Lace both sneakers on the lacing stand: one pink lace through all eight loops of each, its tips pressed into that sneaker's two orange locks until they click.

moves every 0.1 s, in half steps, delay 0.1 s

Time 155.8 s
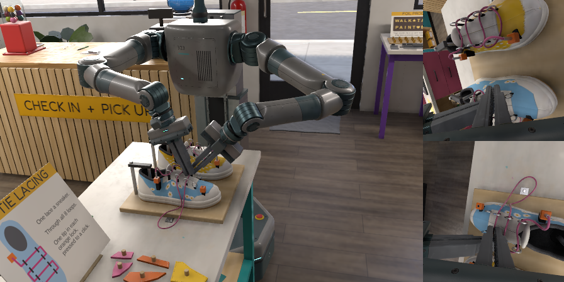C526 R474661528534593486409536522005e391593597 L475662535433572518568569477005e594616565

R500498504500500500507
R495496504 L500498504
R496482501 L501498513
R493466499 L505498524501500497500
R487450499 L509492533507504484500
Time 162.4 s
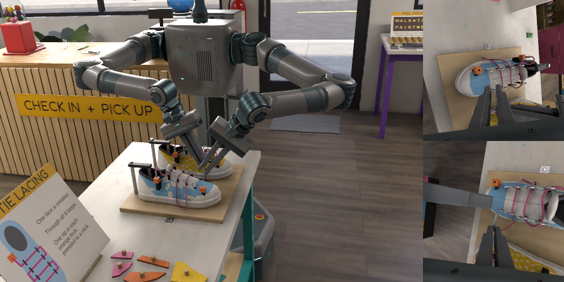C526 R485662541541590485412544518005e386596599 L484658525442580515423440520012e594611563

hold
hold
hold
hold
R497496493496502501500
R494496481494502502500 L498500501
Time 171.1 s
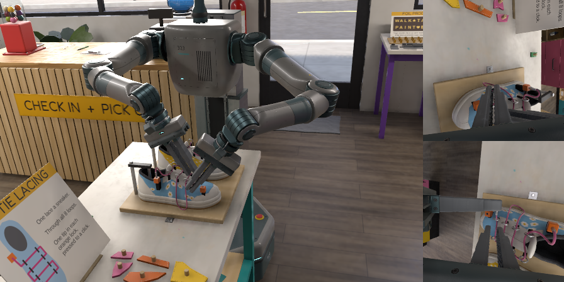C526 R476656522544589492414545525014e396595596 L474661507440580511421440510005e579613555

R476438484470516480500 L498400475513426499500
R481440475461520473500 L508420488529420497500
R485444469456524470500 L522450500549418498500
R491452467456524470500 L535486512570420498500
R499462466461520473500 L543508521584420499500e508492503
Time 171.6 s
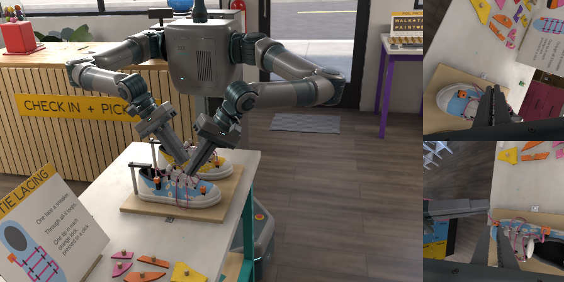C526 R472644517554577466425562523014e380594602 L476646503442581494428445458005e584604556

R511478463472514479500 L547522526591422500500e508498503
R520494459481508486500 L547524526589426501500e511506506
R530508456 L540524525580436500500
R531516455494502496500 L532518521565450500500
R527516461 L519510514540468499500
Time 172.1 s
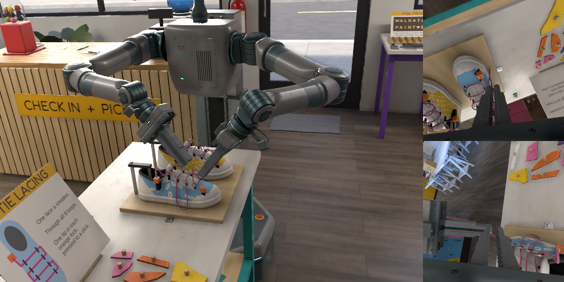C526 R475642508559564450435574517014e376599604 L485650507440579512464487408005e587604558

R520514470 L510504509522484500500
R513508484 L502500506
L500498504502498499500
hold
hold
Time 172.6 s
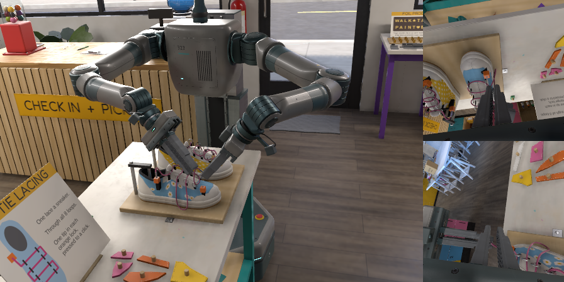C526 R479645503559563450435574517014e382602601 L487652508439577517474500403005e588605559

R499498503
hold
R504502505
R515510511
R523516519
R525514524
R519510527
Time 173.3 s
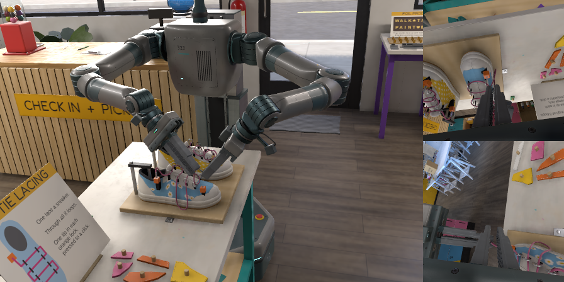C526 R481646504559563449435574517014e383602601 L487652508439577516474500403005e588605559

R514504524
R507500517
hold
R500498506500500500486
hold
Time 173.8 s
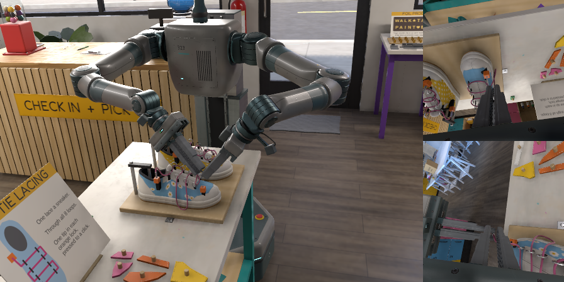C526 R484648507559563449435574517014e382603601 L487652508439577516474500403005e588605559

hold
hold
L499498503500498500510
L499498503500498500507
hold
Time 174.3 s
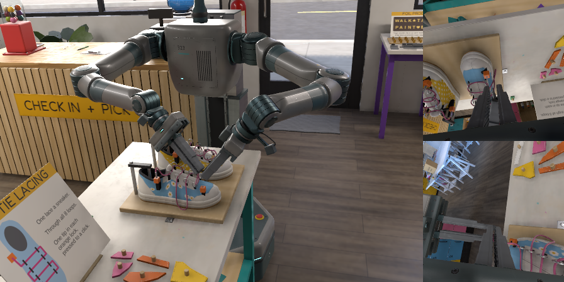C526 R484648508559563449435574517005e382602601 L487652508439577516474500403015e588605559

hold
L503494503
L513488499
L526484496
L543482494
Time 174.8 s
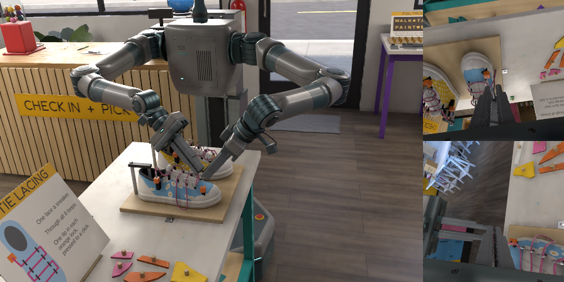C526 R484648508559563449435574517005e382603601 L488651508439577516475500403012e588605559

R500500504500500506500 L560492493
R500504506505500517500 L575510494
R501512508509500533500 L586530493
R500518511514500550500 L593546495
R499522513516500562500 L588548495
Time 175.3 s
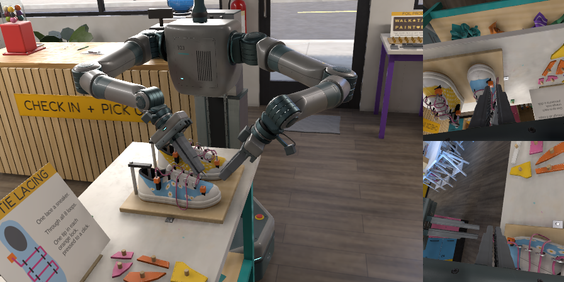C526 R484649508552570451428566519005e385599600 L502653506439577516475500403012e594605562

R497524514518500571500 L575544498
R498524516518502572500 L551530499
R495524515518502572500
R497520514518502566500 L510504503
R497516514514500557500
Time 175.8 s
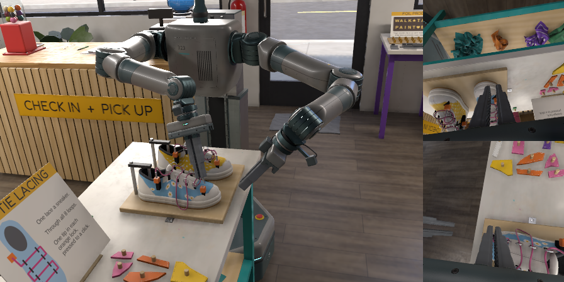C526 R484655510513592462406523525005e409584593 L514660505439577516475500403012e600607567

R498508512510500541500
hold
hold
R497498503
hold
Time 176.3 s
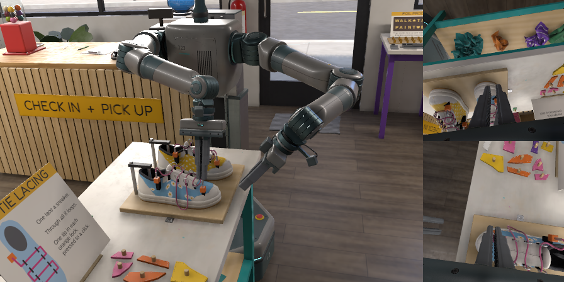C526 R484657511492594467403500525005e428581592 L514660505439577516475500403012e601607567

hold
hold
R500500504
R498502505501500502500
R498506505
R500508504
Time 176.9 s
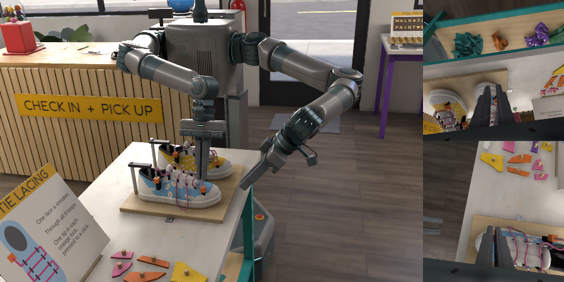C526 R484657511491594468403500525005e428581592 L514660505439577516475500403012e601607567

R500510504
R500510504
R499512503
R499514503
R499516503
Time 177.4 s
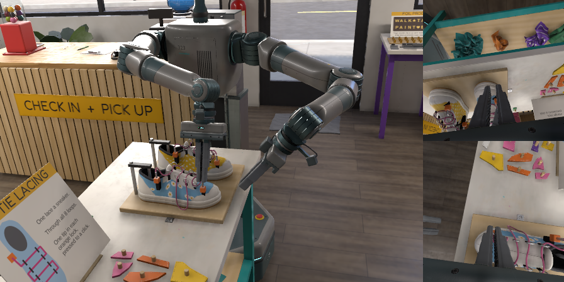C526 R484659512491594468403499525005e428582592 L514660505439577516475500403012e601607567

R499520503
R500522504
R500524504
hold
hold
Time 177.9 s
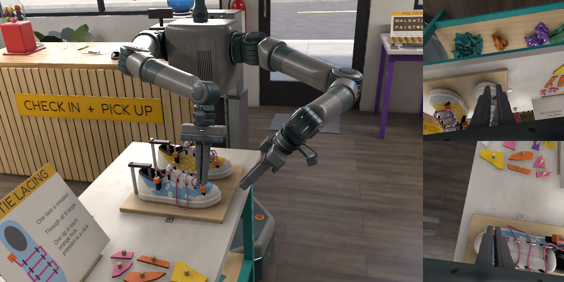C526 R484661512491594467403499525005e429584592 L514660505439577516475500403012e600607567

R499510503
R499508503502500499510
hold
R499496503 L499496503
R496474506 L500480504
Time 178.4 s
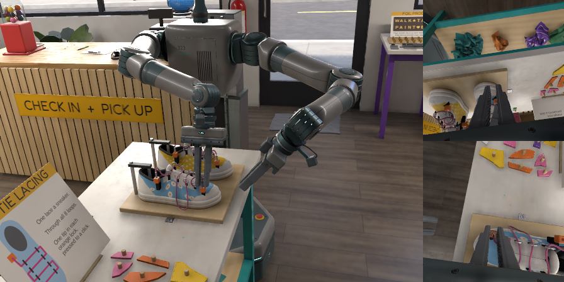C526 R484663511491594468403499525015e429585592 L514660505439577516475500403012e600607567

R492452507 L500464504
R478426509 L500442504
R460408512500500500530 L499426503500502500533
R436396517 L499414503e492466490
R423394522 L497410503
